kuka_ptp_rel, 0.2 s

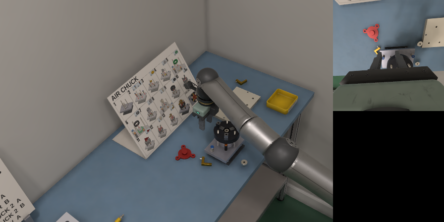R joints -42 58 -66 50 52 91 -24, 680 207 151, 5 3 -100, 36 -93 -1, 38. Torso joints 435. Base. Camera -197 790 1256, 64 -31 -70, -51 -85 -9

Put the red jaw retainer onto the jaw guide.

PTP_REL {A1 -0.85, A2 2.78, A3 1.78, A4 -2.59, A5 1.46, A6 -4.36, A7 3.89}
